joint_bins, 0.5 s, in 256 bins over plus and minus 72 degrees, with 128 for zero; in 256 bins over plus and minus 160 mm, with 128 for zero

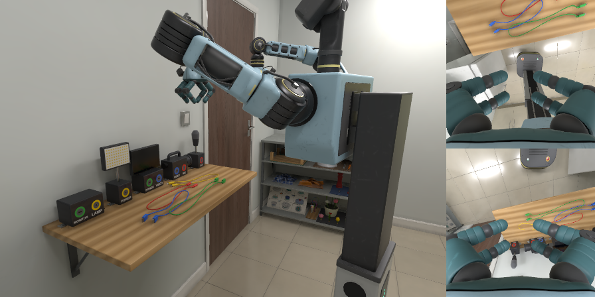R joints 140 45 -116 96 -56 98 136, 443 -214 426, 0 0 -100, 0 100 0, 32, tips 19 -24 109, 19 24 109, -19 24 109, -19 -24 109. L joints 131 39 -106 97 -58 97 -35, 441 157 412, 0 0 -100, 0 -100 0, 33, tips 19 24 110, 19 -25 110, -19 -25 110, -19 25 110. Torso joints 846. Base. Camera -243 796 472, 64 -73 -22, -75 -66 0

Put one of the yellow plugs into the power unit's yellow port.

128 128 128 128 128 128 128 74 128 128 128 128 128 128 128 128 128 128 128 128 128 128 128 128 128 128 128 75 128 128 128 128 128 128 128 128 128 128 128 128 128 203 44 134
